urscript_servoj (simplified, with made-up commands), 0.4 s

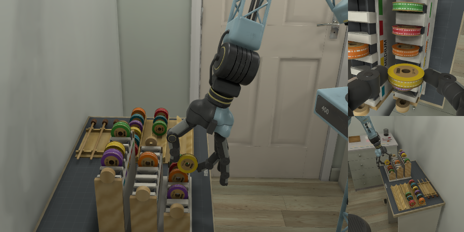R joints 39 32 56 133 -82 35 -83, 608 44 149, 35 -10 -93, -90 24 -36, 46, tips 0 -36 176, 30 94 176, 0 33 178, -30 97 176. Torso joints 556. Base. Camera 854 929 727, -20 -87 -44, -97 22 0
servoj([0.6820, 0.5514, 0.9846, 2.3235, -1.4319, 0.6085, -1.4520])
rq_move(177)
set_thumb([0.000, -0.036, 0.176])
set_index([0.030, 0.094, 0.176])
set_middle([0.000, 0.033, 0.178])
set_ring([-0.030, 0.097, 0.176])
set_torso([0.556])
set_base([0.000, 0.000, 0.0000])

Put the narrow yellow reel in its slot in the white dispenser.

servoj([0.6083, 0.6249, 0.9303, 2.3024, -1.5672, 0.6265, -1.3319])
rq_move(203)
set_thumb([0.000, -0.028, 0.174])
set_index([0.030, 0.094, 0.177])
set_middle([0.000, 0.020, 0.175])
set_ring([-0.030, 0.096, 0.176])
set_base([0.000, 0.000, 0.0003])
